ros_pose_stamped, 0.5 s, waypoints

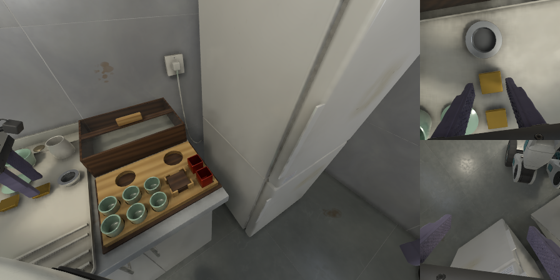R 270 -320 1000, 0 0 -100, 0 100 0, 128. L 275 589 848, 0 0 -100, -71 -70 0, 53. Base. Camera 150 19 1274, 70 17 -69, 23 -97 0
right_pose: {position: {x: 0.2699, y: -0.3197, z: 1.0002}, orientation: {x: 0.001, y: 1.000, z: 0.000, w: 0.000}}
right_gripper: {position: 0.1280}
left_pose: {position: {x: 0.2749, y: 0.5894, z: 0.8476}, orientation: {x: -0.923, y: 0.384, z: -0.001, w: 0.000}}
left_gripper: {position: 0.0529}
base: {forward: 0.0000, left: 0.0000, turn_left: 0.000}

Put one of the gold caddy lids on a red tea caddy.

left_pose: {position: {x: 0.2739, y: 0.5882, z: 0.8288}, orientation: {x: -0.923, y: 0.384, z: -0.001, w: 0.001}}
base: {forward: 0.0000, left: -0.0001, turn_left: 0.000}
